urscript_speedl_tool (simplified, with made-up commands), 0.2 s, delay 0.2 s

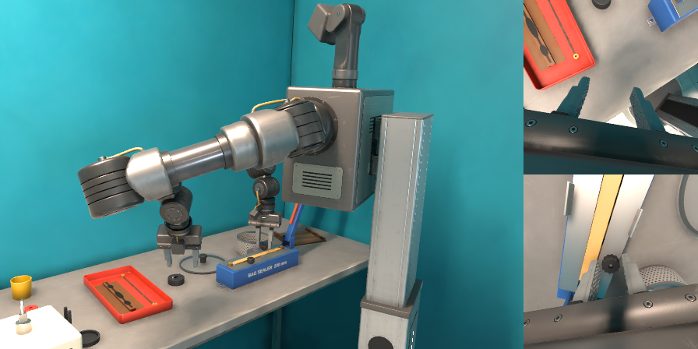R 30 570 1563, 0 100 0, -97 0 24, 32. L -197 487 1175, 0 90 44, 100 -1 2, 59. Base. Camera 656, 1 20 98, 100 -4 0

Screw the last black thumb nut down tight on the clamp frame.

right: speedl(in_tool([0.002, 0.000, -0.003, 0.00, 0.00, -0.27]), a=5)
right: rq_move(255)
left: speedl(in_tool([0.000, 0.000, 0.000, 0.00, 0.00, 0.00]), a=5)
left: rq_move(117)
set_base([0.000, 0.000, 0.00])
